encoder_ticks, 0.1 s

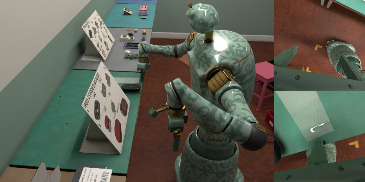R joints 23 55 -9 124 113 -128 -79, 414 -326 13, 6 16 -99, -32 -93 -17, 0. L joints 143 97 -106 126 160 -147 91, 339 442 196, 0 0 -100, 0 -100 0, 110. Torso joints 226. Base. Camera 502 1223 903, -3 -85 -53, -100 4 -1
2307,2677,1949,3462,3337,590,1149,0,3681,3154,844,3479,3871,375,3082,110,226,0,0,2048

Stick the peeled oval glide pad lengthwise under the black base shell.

2292,2674,1971,3447,3362,556,1069,0,3681,3153,844,3481,3872,375,3084,110,226,0,0,2048
